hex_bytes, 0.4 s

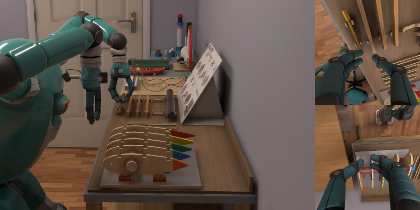R -184 427 1279, 0 100 0, 1 0 100, 15, tips 0 -17 146, 12 15 147, -12 15 146. L -139 539 1859, 8 99 -13, 93 -12 -36, 20, tips 0 19 145, 12 -18 146, -12 -19 147. Base. Camera 628, 0 29 96, 100 -1 0

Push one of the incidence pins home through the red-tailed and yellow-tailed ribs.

800800800800800800E23800800800800800800800800800B366068097F27EC84DD6D800800800800800800800800800800800800
